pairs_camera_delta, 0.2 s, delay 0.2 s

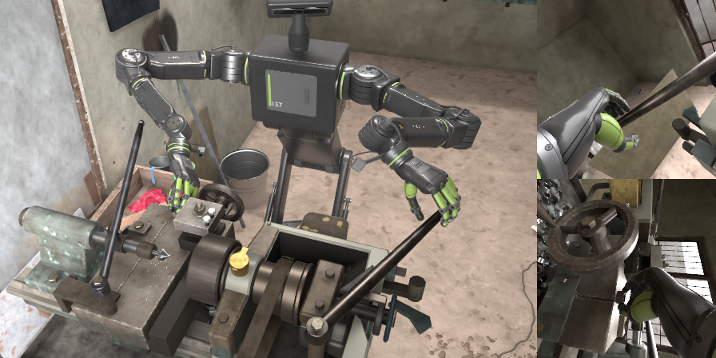R -246 75 1259, -42 90 -7, 74 30 -61, 6, tips 15 35 124, 20 71 126, 5 42 112, -12 92 122, -27 91 109. L 360 85 1060, 33 88 35, -61 -9 79, 47, tips 15 -16 124, 21 -77 125, 3 -78 125, -12 -79 122, -27 -80 109. Camera 1940, -4 -75 -66

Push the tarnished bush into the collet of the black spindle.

R: position x=-11 y=+1 z=-24 rotation rx=+2.5 ry=+9.1 rz=-4.3 grip=-6 thumb thumb_x=+3 thumb_y=+15 thumb_z=-6 index index_x=+0 index_y=-14 index_z=-3 middle middle_x=+0 middle_y=-1 middle_z=+0 ring ring_x=+0 ring_y=+0 ring_z=+0 little little_x=+0 little_y=+1 little_z=-1 | L: position x=-15 y=-42 z=-16 grip=+1 thumb thumb_x=+0 thumb_y=+0 thumb_z=+0 index index_x=+1 index_y=+0 index_z=+0 middle middle_x=+0 middle_y=+0 middle_z=+0 ring ring_x=+0 ring_y=+0 ring_z=+0 little little_x=+0 little_y=+0 little_z=+0
